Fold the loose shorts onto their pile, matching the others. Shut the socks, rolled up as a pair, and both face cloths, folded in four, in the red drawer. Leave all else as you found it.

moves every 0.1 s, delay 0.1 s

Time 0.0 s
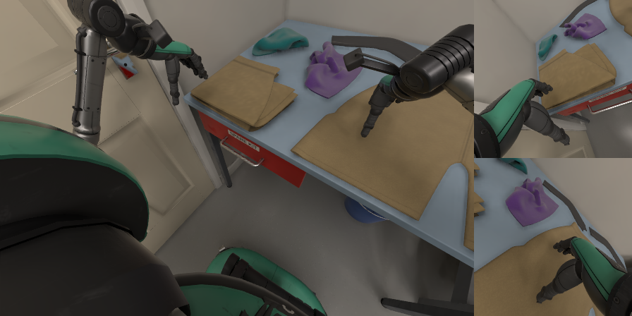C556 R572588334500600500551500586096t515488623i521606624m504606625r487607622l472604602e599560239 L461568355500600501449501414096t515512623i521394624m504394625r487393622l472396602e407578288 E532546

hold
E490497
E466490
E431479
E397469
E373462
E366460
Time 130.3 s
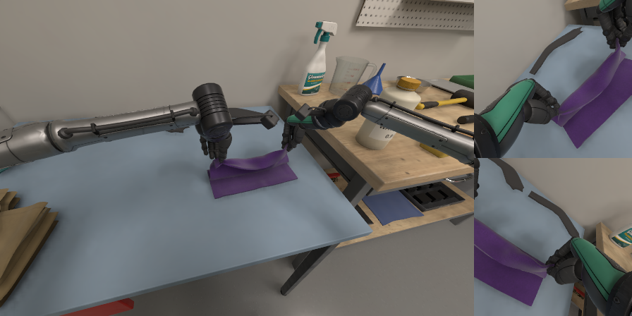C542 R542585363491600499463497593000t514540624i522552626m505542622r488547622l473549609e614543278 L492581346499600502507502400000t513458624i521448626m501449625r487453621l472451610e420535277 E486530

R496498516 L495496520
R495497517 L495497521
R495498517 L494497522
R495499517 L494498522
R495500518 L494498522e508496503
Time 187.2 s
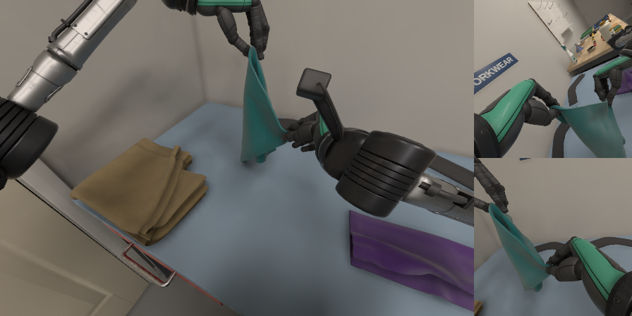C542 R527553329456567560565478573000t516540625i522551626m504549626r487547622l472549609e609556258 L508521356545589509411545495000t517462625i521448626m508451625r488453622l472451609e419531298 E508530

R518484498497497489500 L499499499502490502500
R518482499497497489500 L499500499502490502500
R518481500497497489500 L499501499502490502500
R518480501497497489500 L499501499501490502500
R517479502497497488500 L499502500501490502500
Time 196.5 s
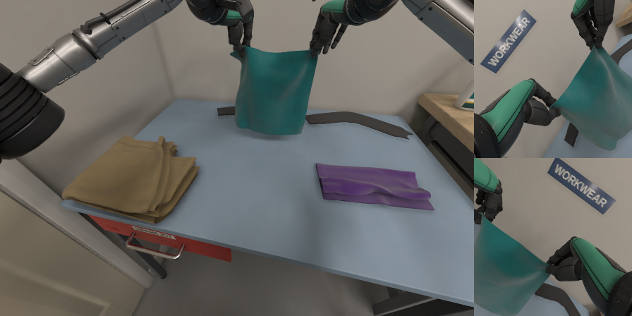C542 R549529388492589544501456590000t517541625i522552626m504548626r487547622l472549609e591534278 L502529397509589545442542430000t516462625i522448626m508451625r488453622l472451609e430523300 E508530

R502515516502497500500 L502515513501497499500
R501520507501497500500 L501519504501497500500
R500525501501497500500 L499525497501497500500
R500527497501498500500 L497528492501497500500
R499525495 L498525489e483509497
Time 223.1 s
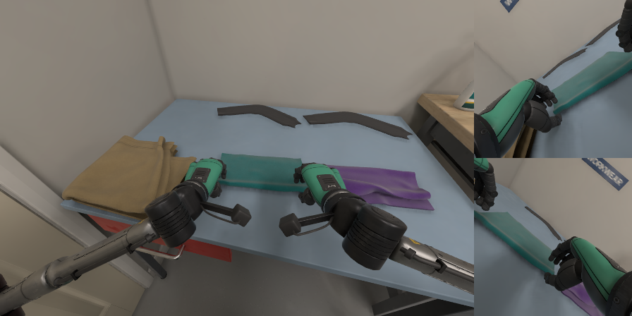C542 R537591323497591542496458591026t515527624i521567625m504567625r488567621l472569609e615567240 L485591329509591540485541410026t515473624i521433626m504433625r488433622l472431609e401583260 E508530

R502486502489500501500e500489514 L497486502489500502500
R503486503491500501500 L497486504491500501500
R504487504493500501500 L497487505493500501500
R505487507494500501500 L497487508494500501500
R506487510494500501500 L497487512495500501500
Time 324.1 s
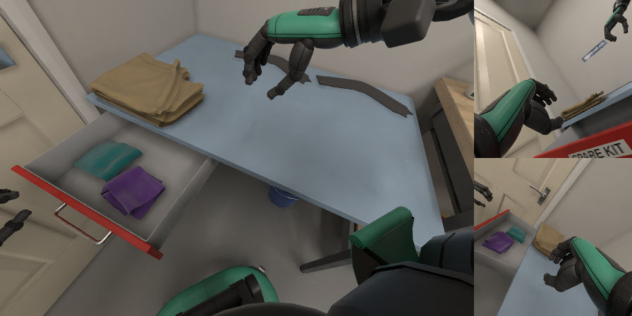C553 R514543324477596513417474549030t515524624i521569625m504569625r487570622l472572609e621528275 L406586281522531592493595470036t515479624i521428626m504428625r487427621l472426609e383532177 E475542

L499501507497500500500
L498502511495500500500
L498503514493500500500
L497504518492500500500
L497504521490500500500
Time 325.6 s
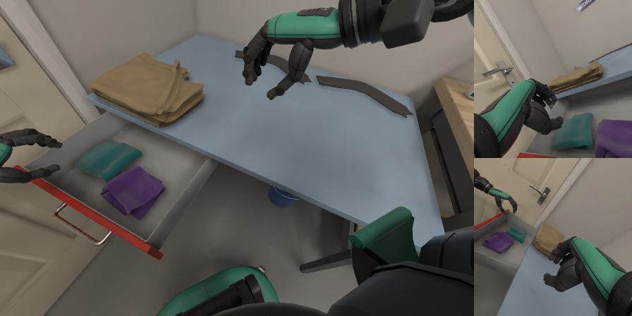C553 R514543324477596513417474549030t515524624i521569625m504569625r487570622l472572609e621528275 L404587314521577560501561421036t515479624i521428626m504428625r487427621l472426609e383548184 E475542

Re500503501 L502479520483496501500e496505526
L502476517484495502500e496501527
L503476513484494503500e496500528
L502471509485494504500e497495528
L503472505486493504500e497493527
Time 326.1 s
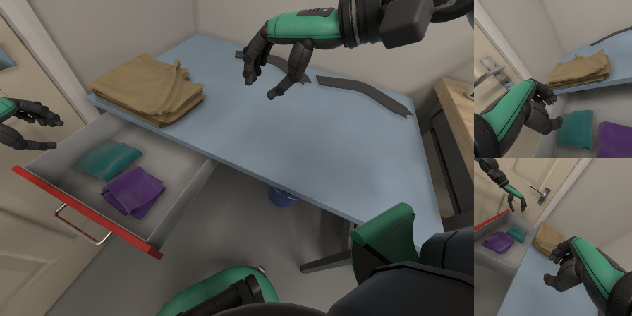C553 R514543324477597513417474549030t515524624i521569625m504569625r487570622l472572609e620528275 L404576321515592537508537407036t515479624i521428626m504428625r487427621l472426609e381549198 E475542

L502470502487493505500e497491525
L502472499488493505500e498490524
L501472498490493505500e499490522
L500474496492493505500e499488518
L500477495493494505500e499488516
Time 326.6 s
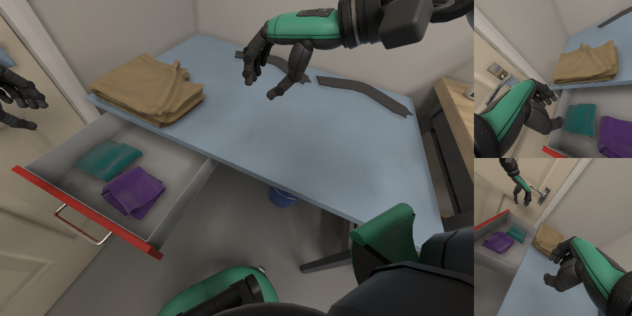C553 R514543325477597513417474549030t515524624i521569625m504569625r487570622l472572609e620528275 L405562320504598521518520404036t515479624i521428626m504428625r487427621l472426609e380544209 E475542

L500480495494495505500e500489513
L500484496495495504500e500491511
L500489496497496503500
L500495497
hold
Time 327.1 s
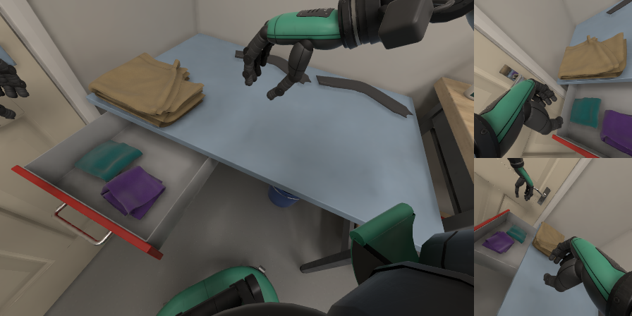C553 R514543324477596513417474549030t515524624i521569625m504569625r487570622l472572609e620528275 L404555317497599514524514404036t515479624i521428626m504428625r487427621l472426609e380540213 E475542

L499499500
hold
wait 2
B500500498
B502500493
B505499484
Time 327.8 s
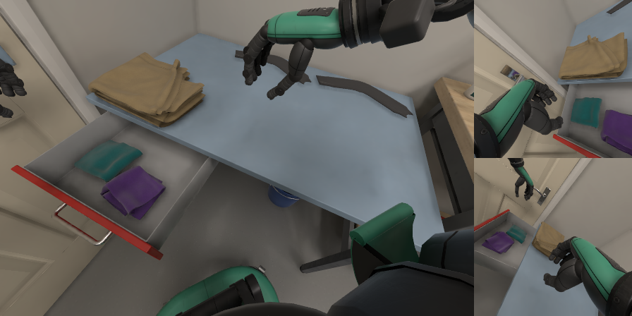C553 R514543324477596513417474549030t515524624i521569625m504569625r487570622l472572609e621528275 L404555318497599514524514404036t515479624i521428626m504428625r487427621l472426609e380540214 E475542

B507498475
B509497466
B512497458
B514497450
B516496442
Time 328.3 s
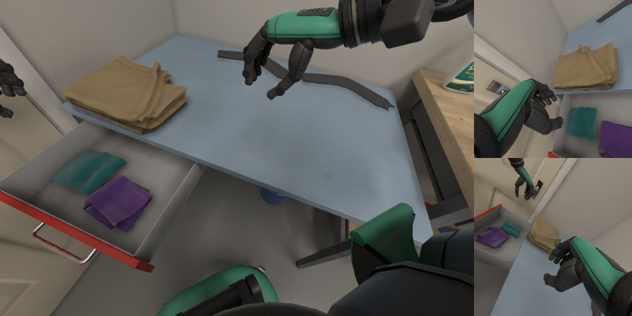C553 R514543324477596513417474548030t515524624i521569625m504569625r487570622l472572609e621528274 L404555318497599514524514404036t515479624i521428626m504428625r487427621l472426609e380540217 E475542

B517495435
B519494429
B521494424
L501499500 B523494420
B523494416
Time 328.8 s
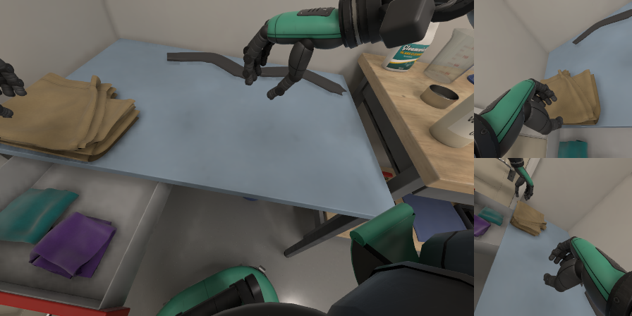C553 R514543324477596513417474548030t515524624i521569625m504569625r487570622l472572609e622528273 L404555318497599514524514404036t515479624i521428626m504428625r487427621l472426609e380540218 E475542

B523493413
B524493410
B525493410
B525493410
B524492411
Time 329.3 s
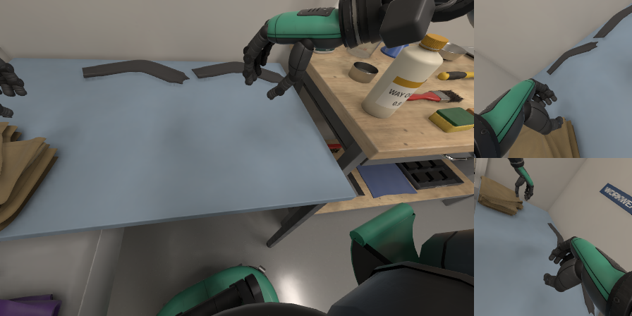C553 R514543324477596513417474549030t515524624i521569625m504569625r487570622l472572609e621528275 L404555318497599514524514404036t515479624i521428626m504428625r487427621l472426609e380540213 E475542

B524493412
B523493415
B522494419
B521494423
B520495428
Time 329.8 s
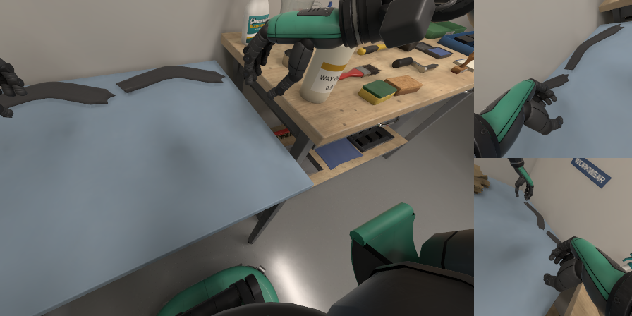C553 R514543324477596513417474549030t515524624i521569625m504569625r487570622l472572609e622528273 L404555318497599514524514404036t515479624i521428626m504428625r487427621l472426609e380540218 E475542

B518495434
B516495442
B514496449
B512497456
B510498464
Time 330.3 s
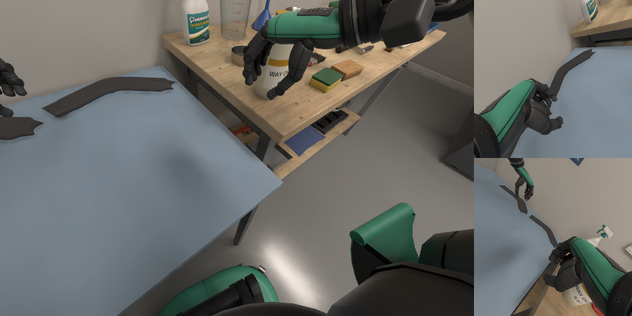C553 R514543324477596513417474549030t515524624i521569625m504569625r487570622l472572609e621528274 L404555318497599514524514404036t515479624i521428626m504428625r487427621l472426609e380540216 E475542

L499499499500500500500 B508498474
B505499483
B502500491
hold
L500499498
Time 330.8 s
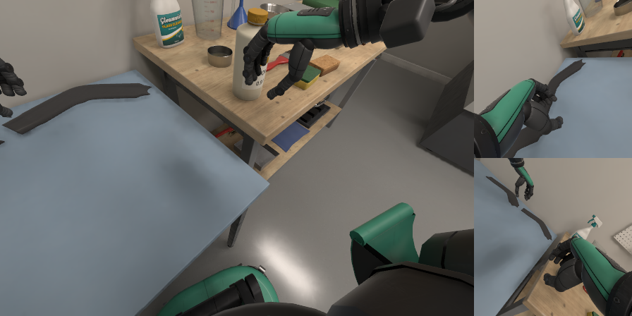C553 R514543324477596513417474549030t515524624i521569625m504569625r487570622l472572609e620528275 L404555318497599513524514404036t515479624i521428626m504428625r487427621l472426609e380540213 E475542

hold
hold
E501500
E514497
E542490
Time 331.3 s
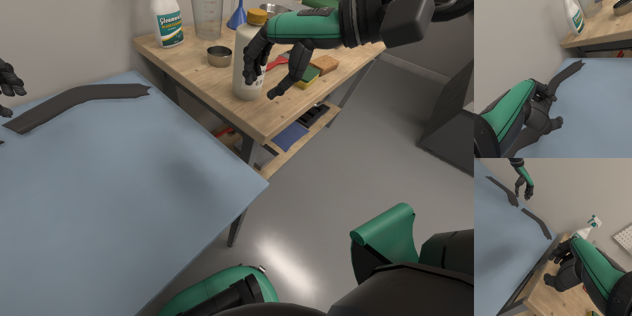C553 R515543324477596513417474549030t515524624i521569625m504569625r487570622l472572609e620528275 L404555318497599514523514404036t515479624i521428626m504428625r487427621l472426609e380540214 E475542

E577482
E607475
E621472
E616473
E590479
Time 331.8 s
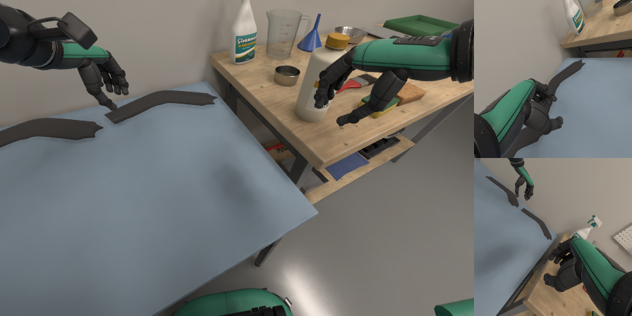C548 R557545306486596522448474581030t515524624i521569625m504569625r487570622l472572609e628530213 L456557350503599514477514404036t515479624i521428626m504428625r487427621l472426609e386541269 E503536

E555487
hold
hold
hold
hold
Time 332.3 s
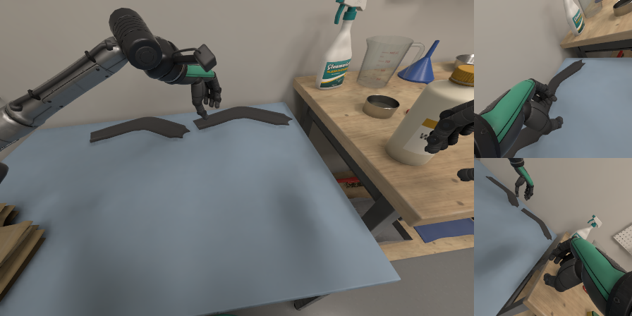C545 R570546293490596524464474590030t515524624i521569625m504569625r487570622l472572609e623531189 L479558356506599513459514410036t515479624i521428626m504428625r487427621l472426609e396542289 E514533

hold
hold
L486503509499501500500t500496500i500505500m500504500r501504500l500504500
L473506518498501501500
L464509524498501501500t500496500m500504500r500504500
L466511524498501501500t500492499i500505499
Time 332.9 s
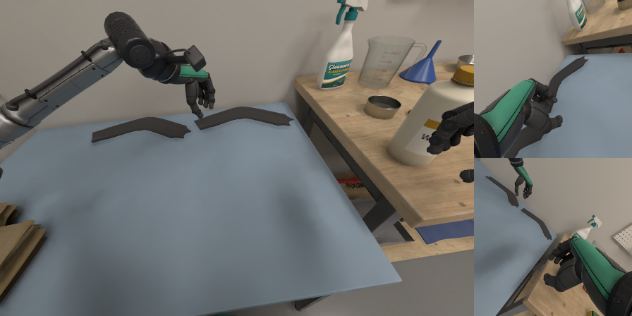C545 R570546293490596524464474590030t515524624i521569625m504569625r487570622l472572609e623531189 L471560361505599511458512410028t516475624i521432626m504432625r488431621l472429609e393542286 E514533

L467513523498501501500t499499500i500500499
L469514523498501501500t500496499i500503499m500502499
L470515523499501501500t500503500i500498500m501500500
L472517523499501501500
L472518522498501501500t500502501m500499501
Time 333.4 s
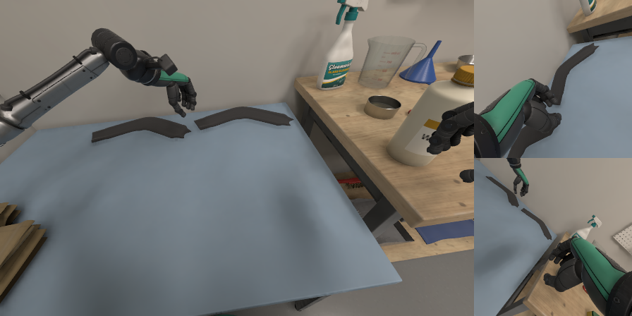C545 R570546293490596524464474590030t515524624i521569625m504569625r487570622l472572609e623531189 L454568374504600507456508411026t515473624i521433625m504433625r487432621l472429609e391543284 E514533

L474518522498501501500t500501501
L475521522498501502500
L477523522498501502500
L478526521498501501500e507502507
L479527521498501501500e509504508
